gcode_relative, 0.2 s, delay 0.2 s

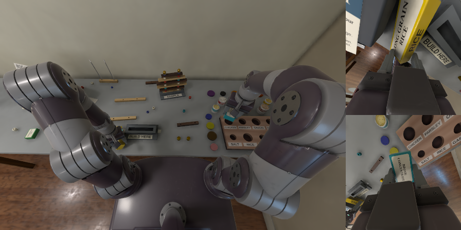R 344 -288 221, 9 -3 -100, -47 -88 -2, 49. L 248 297 53, -10 -5 -99, 48 -88 0, 47. Base. Head 0 57. Camera 11 0 719, 54 0 -84, 0 -100 0

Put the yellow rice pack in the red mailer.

T1 G91 G1 X0.3 Y-0.3 Z-0.2 A0.0 B0.0 C0.0 S47.3
T2 G91 G1 X-3.1 Y7.2 Z-2.7 A-0.5 B-0.1 C-1.0 S46.8
